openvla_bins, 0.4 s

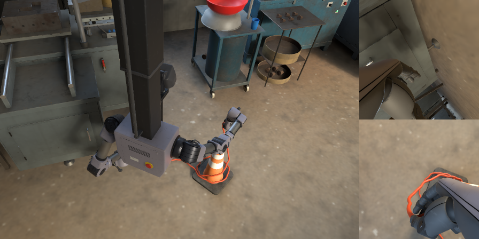R 347 21 2136, -41 -11 91, 39 88 28, 4, tips 20 42 121, 22 62 126, 5 60 125, -11 37 59, -27 36 55. L -623 350 2041, -84 46 -28, 50 50 -71, 96, tips 15 12 123, 26 -105 124, 5 -106 125, -16 -106 122, -40 -102 103. Base. Camera 2003, 4 -69 -72

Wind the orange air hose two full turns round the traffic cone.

39 143 144 130 98 117 0 128 128 128 128 128 128 128 128 128 128 128 128 128 128 128 128 128 128 128 128 128 255 128 128 128 128 128 128 128 128 128 128 128 128 128 128 128 128 128 128
